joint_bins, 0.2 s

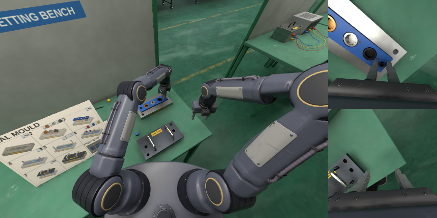R joints -7 22 -1 114 -26 49 24, 403 -201 151, 0 0 -100, 0 -100 0, 64. L joints -19 79 -1 37 -19 72 92, 645 -5 57, 0 0 -100, 92 -40 0, 21. Torso joints 578. Base. Head 0 54. Camera 47 -1 731, 58 0 -81, 0 -100 0

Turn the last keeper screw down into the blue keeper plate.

128 128 128 128 128 128 128 148 128 128 128 128 128 128 128 1 128 128 128 128 128 128
